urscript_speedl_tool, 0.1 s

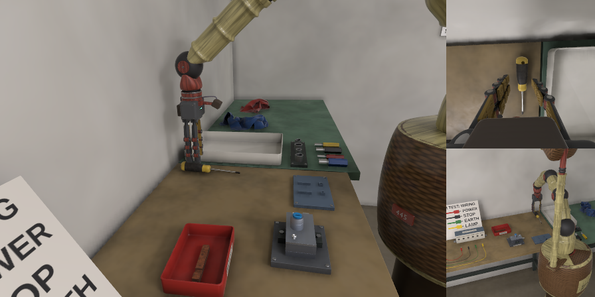R -102 342 851, 0 100 0, 22 0 98, 54. Camera 412, -2 36 93, 100 4 0

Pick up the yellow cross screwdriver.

speedl(in_tool([0.000, 0.000, 0.000, 0.00, 0.00, 0.00]), a=5)
rq_move(151)
